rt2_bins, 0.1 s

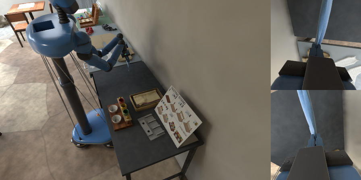R 568 91 1010, 24 -8 -97, 92 -31 25, 8. L 622 254 1010, 24 -9 -97, -92 30 -25, 6. Base. Camera -75 -1348 2015, 33 66 -68, 88 -47 -3

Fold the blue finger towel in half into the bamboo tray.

0 128 128 128 128 128 128 243 128 128 128 128 128 128 242 128 126 120
